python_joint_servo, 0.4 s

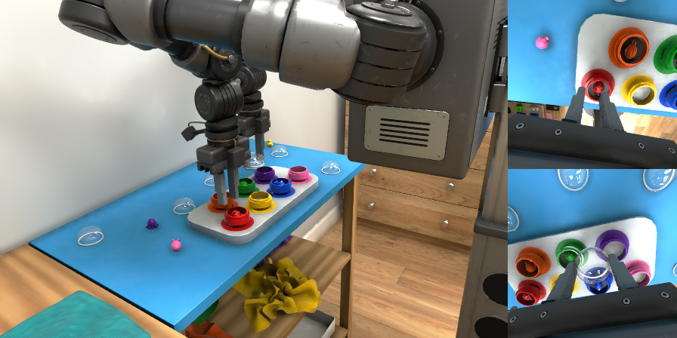R joints 100 3 -110 100 -69 7 6, 470 -32 99, 0 0 -100, 0 -100 0, 53. L joints 105 21 -119 128 -63 -2 5, 400 166 95, 0 0 -100, -13 -99 0, 24. Torso joints 702. Base. Camera -100 757 475, 54 -75 -39, -82 -57 -6
right.servo_j([1.747, 0.053, -1.922, 1.744, -1.206, 0.120, 0.111])
right.gripper.move(0.053)
left.servo_j([1.839, 0.371, -2.083, 2.238, -1.095, -0.042, 0.093])
left.gripper.move(0.024)
torso.move(0.702)
base.move(0.000, 0.000, 0.000)

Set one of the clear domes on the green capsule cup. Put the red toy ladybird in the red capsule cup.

right.servo_j([1.739, -0.037, -1.909, 1.667, -1.210, 0.130, 0.131])
right.gripper.move(0.050)
left.servo_j([1.826, 0.584, -2.179, 2.059, -1.064, -0.019, -0.889])
